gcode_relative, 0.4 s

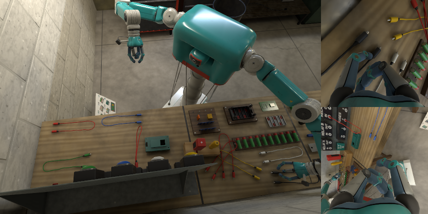R 399 -241 1129, 46 44 -78, -78 -22 -58, 0, tips 0 22 80, 15 0 123, 0 -7 98, -15 0 123. L 322 735 883, 41 -43 -80, 57 -57 59, 0, tips 0 -22 80, 15 0 123, 0 8 97, -15 0 123. Base. Camera 798 249 1860, -33 -26 -91, -64 77 1

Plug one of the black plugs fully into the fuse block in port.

T2 G91 G1 X6.5 Y-4.8 Z-5.1 A-0.1 B0.2 C0.0 S0.0
